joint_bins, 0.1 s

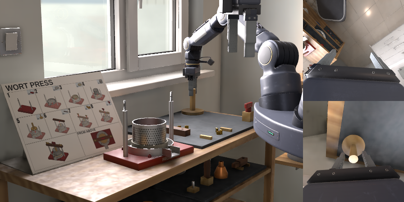R joints 68 45 -4 52 -5 64 -43, 251 -754 112, 0 0 -100, 43 90 0, 55. L joints 13 6 -5 79 -19 88 -18, 393 421 407, 0 0 -100, 0 100 0, 110. Torso joints 576. Base. Camera 708 1430 490, -12 -98 -18, -99 12 -1

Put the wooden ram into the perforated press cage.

128 128 128 127 128 128 128 35 128 128 128 128 128 128 128 255 128 128 128 128
